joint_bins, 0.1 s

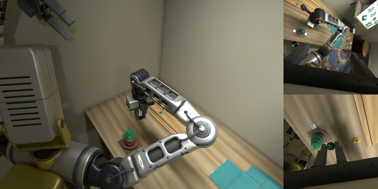R joints 133 55 -105 117 -60 97 23, 345 -214 163, 0 0 -100, 62 -78 0, 22. L joints 157 7 -77 39 -25 103 -134, 226 -43 581, 1 -71 -70, -54 -60 59, 110. Torso joints 229. Base. Camera -180 -378 754, 73 22 -64, 29 -96 0

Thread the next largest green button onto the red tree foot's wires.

134 125 125 136 133 123 150 40 128 128 128 128 128 128 128 255 128 128 128 128
